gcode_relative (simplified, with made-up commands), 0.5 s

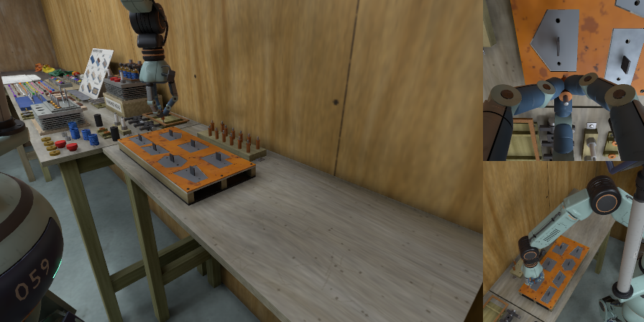R 123 543 73, 1 1 -100, -99 -15 -1, 2, tips 0 -8 145, 9 4 146, -9 5 146. Base. Camera 343 -292 289, 2 91 -42, 100 -3 -2

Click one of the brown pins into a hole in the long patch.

G91 G1 X-70.3 Y-25.5 Z-26.9 A0.0 B0.0 C0.0 S36.3
